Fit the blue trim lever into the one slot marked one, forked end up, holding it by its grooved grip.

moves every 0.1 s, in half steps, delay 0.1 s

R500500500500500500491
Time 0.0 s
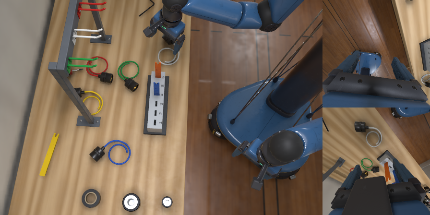C571 R500740394489599499577508437094e582708399 L564740287489599499424492565094e643699317

R502500494504490502500
R503502486510474507483
R508498474517454511500
R512490465525436516490
R517480457531426516500
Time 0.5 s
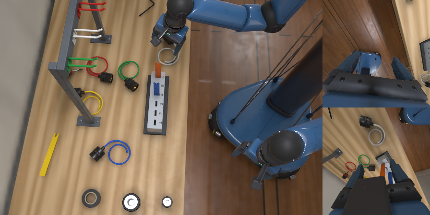C571 R502739389480598506592521467069e587709398 L563740287489599499424492565094e643699317

R517470453533420516491
R517468453535418516500
R519468453537420516492
R517474453539420517500
R513480453541420517491
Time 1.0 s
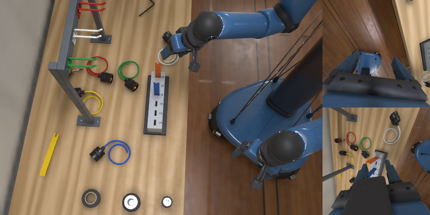C571 R506731376456589515582532548052e598710400 L563740287489599499424492565094e643699316

R509492454541422517500
R505508452543422515491
R499528452543426517500
R495550452541430517500
R491566455531446514500
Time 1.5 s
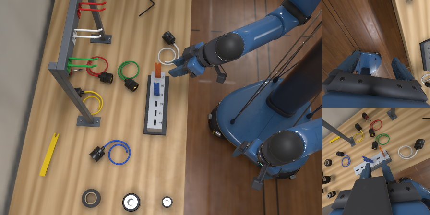C571 R507738361433574508518506598034e606709406 L564740287489599499424492565094e643699317

R488574463519466509500
R490564475510482505500
R493546486
R495526492
R498512496
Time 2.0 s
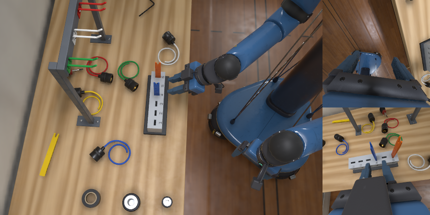C571 R504750356430571505506500600034e606709406 L563740287489599499424492565094e643699317

R500504500
hold
hold
R498502500
R484518501
R468532502
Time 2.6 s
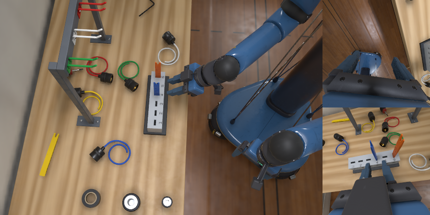C571 R504751356430571504507500600034e605709405 L564740287489599499424492565094e643699317

R458540503
R456538501500498500489
R460532501
R468522504500500500500
R476512502
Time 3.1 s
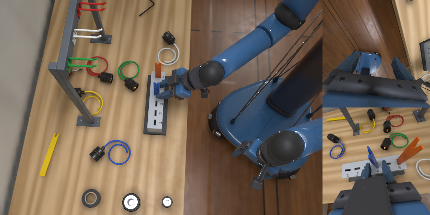C571 R492762357430571504506500600023e598710400 L563740287489599499424492565094e643699317

R486506501
R492502499
hold
hold
R502498500500500500478
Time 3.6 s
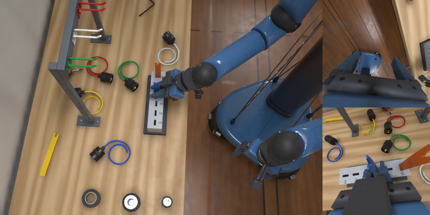C571 R490763357430571504506500600023e597710398 L563740287489599499424492565094e643699317

hold
hold
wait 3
R500500502
hold
hold
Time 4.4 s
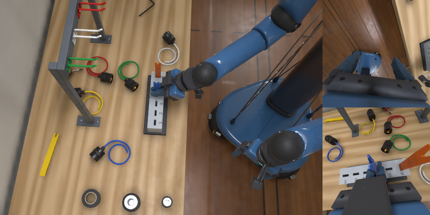C571 R490763357430571504506500600009e597710399 L564740287489599499424492565094e643699316

R500482500
R500464500
R500450500
R500446500
R500446494500490500500
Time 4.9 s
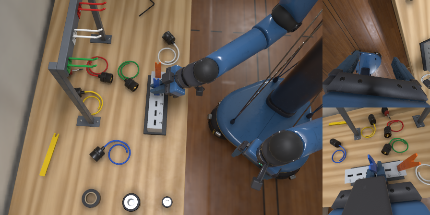C571 R490753357430571504506500600009e597710399 L563740287489599499424492565094e643699317

R499452484502478498500
R498468472504460496500
R497484458504444494500
R497494450504436494500
R497496448504434494500
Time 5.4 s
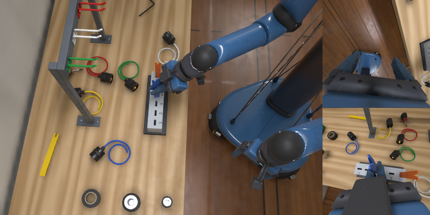C571 R489746348436574479466497594009e596710399 L564740287489599499424492565094e643699317

R501498448506434494500
R501500448506434494500
R503500450504432494500
R503502450505432492500
R505502452507434492500
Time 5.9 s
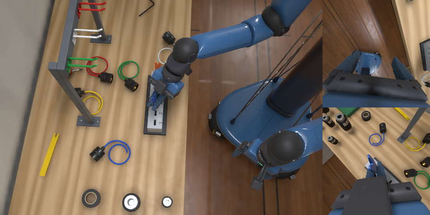C571 R490746334464579450417497555009e584708394 L564740287489599499424492565094e643699317

R505504456506436494500
R504506464504442494500
R506508472504452496500
R505510484502468498500
R503510492502482498500
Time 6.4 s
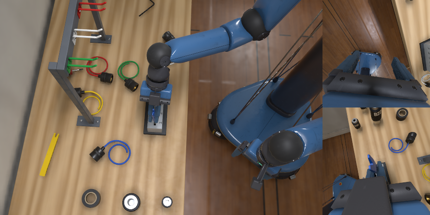C571 R491748325495582443400500509009e569704388 L563740287489599499424492565094e643699317

R502506498
R502502500500498500500
hold
R500500500
hold
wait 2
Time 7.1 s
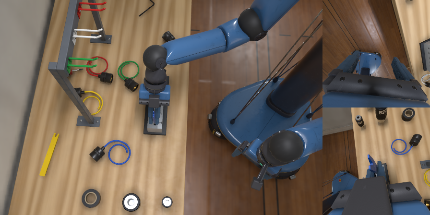C571 R491749324496582443400500506009e567703387 L563740287489599499424492565094e643699317

R500502498
R500506498
R500508498
R500506498
R500504498498500500500
R500502498496500500500
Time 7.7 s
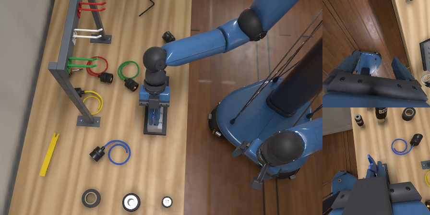C571 R491751324496582443400500506009e567703387 L563740287489599499424492565094e643699317

R500502500492500501500
R500502504488500501500
R501504508486500501500
R501506508488500501500
R500504506490500501500
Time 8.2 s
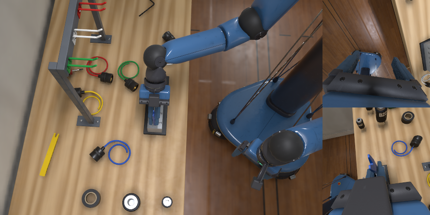C571 R491752325496576435400500506009e569704390 L563740287489599499424492565094e643699317

R500504506490500499500
R502506506492500499500
R502508506494500502500
R500508504
R500510502
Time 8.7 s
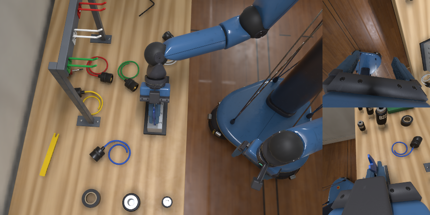C571 R491754326495571430400500506009e570704391 L563740287489599499424492565094e643699316

R500510502
R502512502
R500512500
R500510500
R500510500
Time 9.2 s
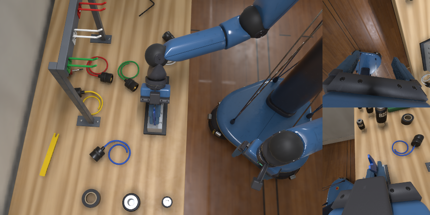C571 R491757326495571430400500506009e569704391 L563740287489599499424492565094e643699316

R500510502
R500510502
R500510500
R500512500
R500510500
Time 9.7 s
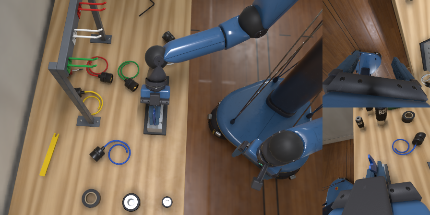C571 R491760326495571430400500506009e569704391 L563740287489599499424492565094e643699317

R500510500
R500510500
R500508500
R500504500
hold
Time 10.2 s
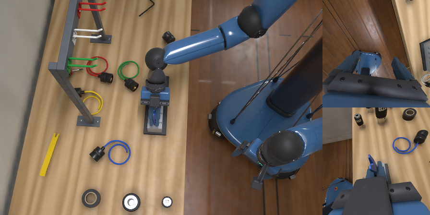C571 R491763326495571430400500506009e568704391 L564740287489599499424492565094e643699317

hold
R500502500500500500510
R500502500500500500507
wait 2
R500500500
hold
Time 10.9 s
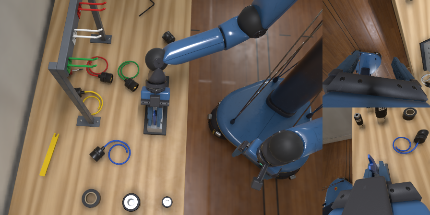C571 R491763326495571430400500506016e568704391 L563740287489599499424492565094e643699317

R502492500500500500522
R502480500
R500460502
R500438502
R502422504
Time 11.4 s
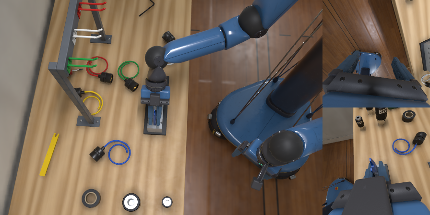C571 R491756326495571430400500506029e570704391 L563740287489599499424492565094e643699316

R501410508
R501408520
R502414536
R505428552
R504444564
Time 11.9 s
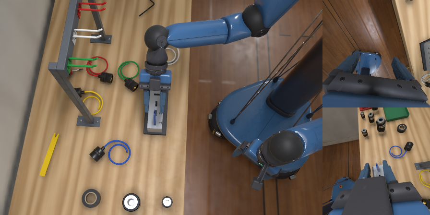C571 R492731334495572430400499507038e571705393 L563740287489599499424492565094e643699316

R504462560
R503476548
R502488528
R501496510
R500500502
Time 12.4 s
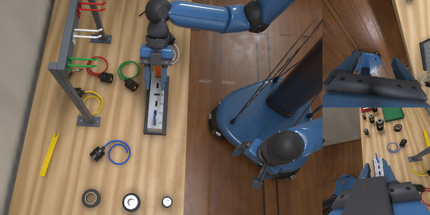C571 R492725345495571430400500507038e571705396 L563740287489599499424492565094e643699317

hold
hold
hold
hold
hold
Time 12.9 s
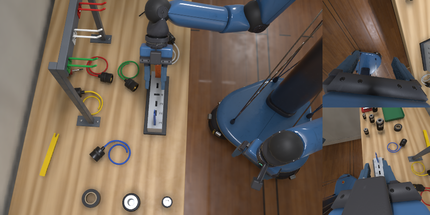C571 R492725345495571430400500506038e571705396 L563740287489599499424492565094e643699317

hold
hold
hold
hold
hold
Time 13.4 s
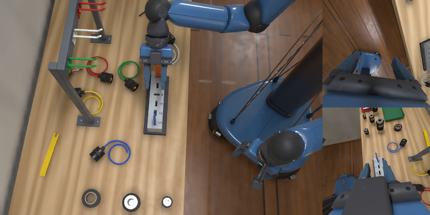C571 R492725345495571430400500506038e571705396 L563740287489599499424492565094e643699317

done
